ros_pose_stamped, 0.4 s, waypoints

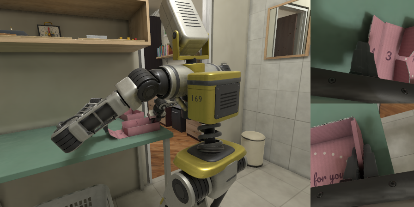R 460 -66 22, 64 -10 -77, -15 -99 0, 7. L 481 252 44, 44 -26 -86, -14 -97 21, 0. Base. Camera -424 482 372, 82 -53 -20, -55 -83 -5
right_pose: {position: {x: 0.4600, y: -0.0657, z: 0.0224}, orientation: {x: 0.937, y: -0.071, z: 0.341, w: 0.026}}
right_gripper: {position: 0.0065}
left_pose: {position: {x: 0.4807, y: 0.2516, z: 0.0444}, orientation: {x: 0.963, y: -0.046, z: 0.235, w: 0.122}}
left_gripper: {position: 0.0000}
base: {forward: 0.0000, left: 0.0000, turn_left: 0.000}

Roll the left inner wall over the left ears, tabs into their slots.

right_pose: {position: {x: 0.4619, y: -0.0663, z: 0.0092}, orientation: {x: 0.931, y: -0.071, z: 0.356, w: 0.027}}
right_gripper: {position: 0.0069}
left_pose: {position: {x: 0.4785, y: 0.2287, z: 0.0440}, orientation: {x: 0.960, y: -0.041, z: 0.226, w: 0.158}}
